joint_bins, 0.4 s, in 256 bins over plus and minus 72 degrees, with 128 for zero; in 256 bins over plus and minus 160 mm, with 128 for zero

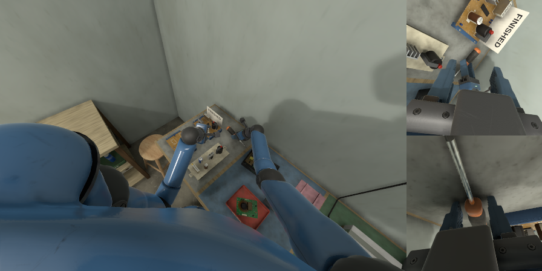R joints -9 35 45 26 -58 127, 692 -34 819, 33 43 -84, -80 61 0, 42. L joints -10 -2 129 0 -84 100, 526 137 1007, 67 -12 -73, 74 5 67, 57. Torso joints 708. Base. Camera 98 22 1622, 54 17 -83, 30 -95 0

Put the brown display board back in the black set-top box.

128 127 132 127 125 129 114 128 128 128 128 128 128 153 128 128 128 128
